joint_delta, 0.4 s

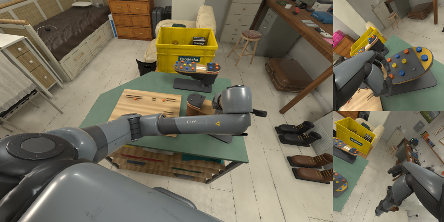R joints 61 91 -13 111 92 -99 38, 505 -335 1281, 0 0 -100, 100 0 0, 96, tips 17 -13 122, 29 106 123, 6 107 125, -18 107 121. L joints 43 12 -56 105 7 -105 75, 519 -68 911, 0 1 -100, -99 -12 0, 5, tips 17 -31 108, 25 -61 109, 6 -44 75, -13 -40 66. Torso joints 620. Base. Head 21 53. Camera 120 27 1367, 57 22 -79, 36 -93 0

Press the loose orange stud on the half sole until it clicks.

L495501496498497505502495t500495500i500508500m500500500r500500499 B500500500
